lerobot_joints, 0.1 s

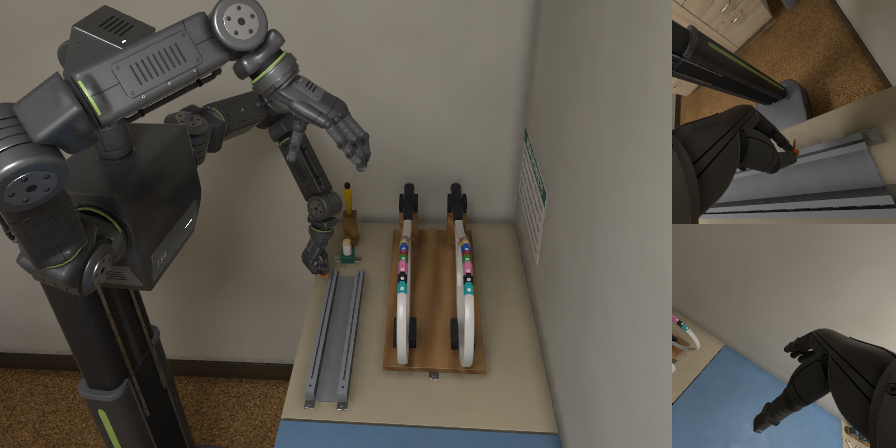R joints 161 30 -125 90 -60 76 -134, 483 -142 722, 0 0 -100, 100 0 0, 81, tips 13 -10 103, 18 89 104, 3 90 105, -11 90 102, -24 88 86. L joints 68 77 -120 106 86 -45 -129, 293 381 89, 39 8 -92, 81 44 38, 0, tips 13 -34 104, 14 -47 106, 6 -37 58, -8 -34 51, -18 -34 46. Torso joints 890. Base. Camera 683 -836 1097, -23 80 -56, 97 22 -8
{"right_j1.pos": 160.7, "right_j2.pos": 30.5, "right_j3.pos": -125.2, "right_j4.pos": 89.6, "right_j5.pos": -60.3, "right_j6.pos": 75.8, "right_j7.pos": -133.7, "right_grip.pos": 100, "right_thumb_x.pos": 12.5, "right_thumb_y.pos": -10.4, "right_thumb_z.pos": 103.3, "right_index_x.pos": 17.8, "right_index_y.pos": 89.0, "right_index_z.pos": 104.3, "right_middle_x.pos": 3.3, "right_middle_y.pos": 89.6, "right_middle_z.pos": 105.3, "right_ring_x.pos": -10.6, "right_ring_y.pos": 89.9, "right_ring_z.pos": 102.2, "right_little_x.pos": -23.7, "right_little_y.pos": 87.8, "right_little_z.pos": 85.8, "left_j1.pos": 67.8, "left_j2.pos": 77.3, "left_j3.pos": -120.4, "left_j4.pos": 106.3, "left_j5.pos": 85.8, "left_j6.pos": -45.1, "left_j7.pos": -128.6, "left_grip.pos": 0, "left_thumb_x.pos": 13.1, "left_thumb_y.pos": -33.7, "left_thumb_z.pos": 104.4, "left_index_x.pos": 14.1, "left_index_y.pos": -46.7, "left_index_z.pos": 105.6, "left_middle_x.pos": 5.5, "left_middle_y.pos": -36.7, "left_middle_z.pos": 57.6, "left_ring_x.pos": -8.0, "left_ring_y.pos": -34.2, "left_ring_z.pos": 51.4, "left_little_x.pos": -17.9, "left_little_y.pos": -34.0, "left_little_z.pos": 46.1, "t1.pos": 890.2, "forward.pos": 0.0, "left.pos": 0.0, "turn_left.pos": 0.0}

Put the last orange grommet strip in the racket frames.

{"right_j1.pos": 160.8, "right_j2.pos": 30.5, "right_j3.pos": -125.2, "right_j4.pos": 89.6, "right_j5.pos": -60.3, "right_j6.pos": 75.8, "right_j7.pos": -133.7, "right_grip.pos": 100, "right_thumb_x.pos": 12.5, "right_thumb_y.pos": -10.3, "right_thumb_z.pos": 103.3, "right_index_x.pos": 17.8, "right_index_y.pos": 89.0, "right_index_z.pos": 104.3, "right_middle_x.pos": 3.3, "right_middle_y.pos": 89.6, "right_middle_z.pos": 105.3, "right_ring_x.pos": -10.6, "right_ring_y.pos": 89.9, "right_ring_z.pos": 102.2, "right_little_x.pos": -23.7, "right_little_y.pos": 87.8, "right_little_z.pos": 85.8, "left_j1.pos": 65.6, "left_j2.pos": 80.4, "left_j3.pos": -120.6, "left_j4.pos": 113.8, "left_j5.pos": 65.9, "left_j6.pos": -35.1, "left_j7.pos": -115.7, "left_grip.pos": 0, "left_thumb_x.pos": 14.2, "left_thumb_y.pos": -38.3, "left_thumb_z.pos": 102.9, "left_index_x.pos": 14.4, "left_index_y.pos": -41.4, "left_index_z.pos": 103.5, "left_middle_x.pos": 5.5, "left_middle_y.pos": -36.7, "left_middle_z.pos": 57.5, "left_ring_x.pos": -8.1, "left_ring_y.pos": -33.4, "left_ring_z.pos": 52.2, "left_little_x.pos": -17.7, "left_little_y.pos": -34.0, "left_little_z.pos": 46.0, "t1.pos": 890.2, "forward.pos": 0.0, "left.pos": 0.1, "turn_left.pos": 0.0}
